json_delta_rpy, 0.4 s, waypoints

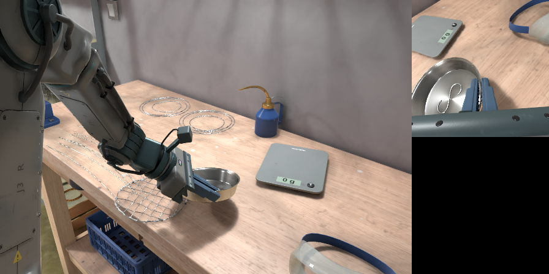R 520 96 83, 61 -47 -64, -67 -73 -10, 5. Camera 62 -287 527, 67 58 -46, 65 -76 -1

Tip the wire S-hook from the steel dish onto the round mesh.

{"arm": {"position": {"x": -14.7, "y": 9.1, "z": 28.2}, "rotation": {"roll": -10.2, "pitch": 9.2, "yaw": 10.2}, "grip": 0.00}}
